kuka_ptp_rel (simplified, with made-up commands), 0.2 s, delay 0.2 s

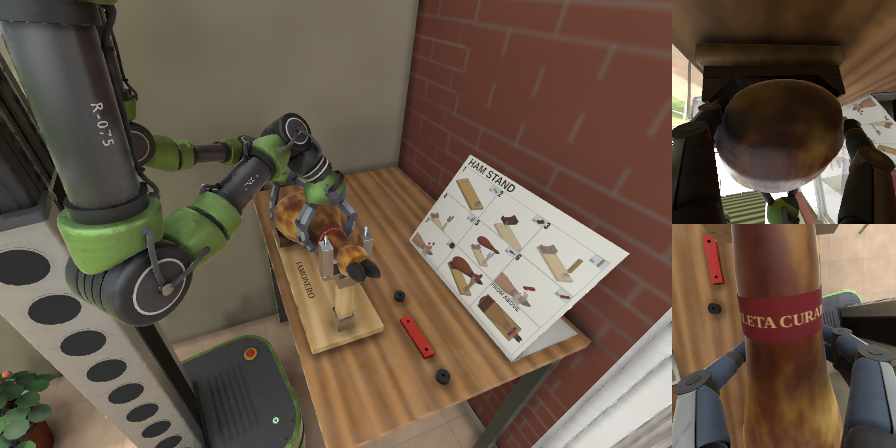R joints -34 -16 119 -35 -85 -145, 357 -138 189, -10 -27 -96, -98 17 5, 68, tips 0 -42 145, 12 40 147, -12 45 147. L joints 22 -15 87 74 -62 135, 400 141 94, 5 -77 -64, 98 -9 18, 126, tips 0 75 145, 12 -66 149, -12 -81 144. Torso joints 750. Base. Camera 107 -616 646, 39 69 -61, 87 -49 0

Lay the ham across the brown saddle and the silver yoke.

R: PTP_REL {A1 -0.11, A2 0.04, A3 -0.10, A4 -0.30, A5 -0.02, A6 0.38}
R: GRIP(83.0)
R: SET_thumb({thumb_x 0.0, thumb_y -8.0, thumb_z 0.2})
R: SET_index({index_x 0.0, index_y 7.5, index_z 0.1})
R: SET_middle({middle_x 0.0, middle_y 5.4, middle_z 0.1})
L: SET_thumb({thumb_x 0.0, thumb_y 7.1, thumb_z -3.8})
L: SET_index({index_x 0.0, index_y -11.2, index_z -4.6})
L: SET_middle({middle_x 0.0, middle_y -4.2, middle_z -3.8})
